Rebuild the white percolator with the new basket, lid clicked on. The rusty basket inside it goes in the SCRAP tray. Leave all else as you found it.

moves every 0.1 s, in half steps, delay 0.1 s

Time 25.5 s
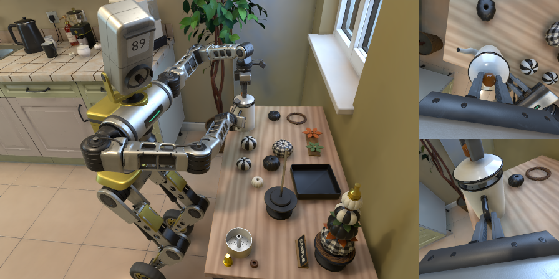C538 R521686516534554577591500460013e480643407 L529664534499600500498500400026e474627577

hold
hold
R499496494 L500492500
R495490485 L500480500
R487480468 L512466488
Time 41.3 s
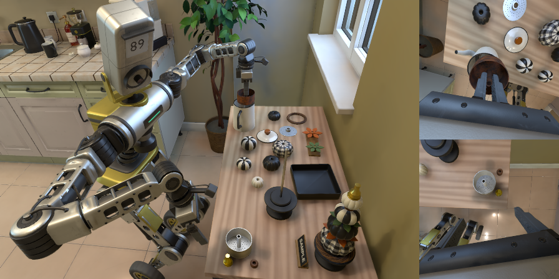C538 R479669362529596502507500400109e395620332 L533660527500600500492500400012e484626572

R497500499500502500500 L501500497500502500500 B500500434
B500500432
R500500500 B500500433
B500500439
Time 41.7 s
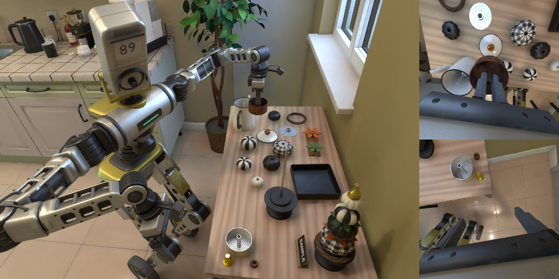C538 R461669353529596497489500401109e375620336 L543660506500600500474500403012e501626560

B500500449
B500500463
R503500501 B500500479
hold
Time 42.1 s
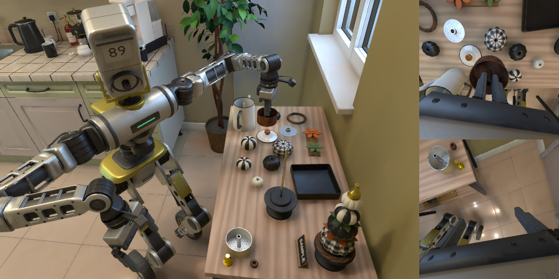C538 R443669347529596492473500404109e356621344 L548660485500600500459500409012e515626545

R503500501500498500500 L499500503
hold
L500498500500498500500
hold
